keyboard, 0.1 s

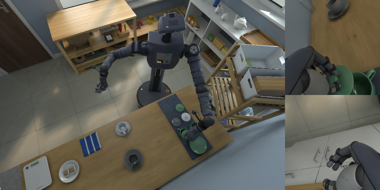R -386 1049 570, -45 33 -83, 16 95 29, 24, tips 15 27 125, 23 66 125, 6 67 125, -10 40 66, -21 39 59. L 355 1066 204, 0 100 1, 79 0 61, 10, tips 16 -33 124, 21 -57 125, 4 -58 126, -12 -52 121, -27 -54 110. Base. Camera 1201, 1 89 45, 100 -1 0

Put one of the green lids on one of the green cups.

L> x10
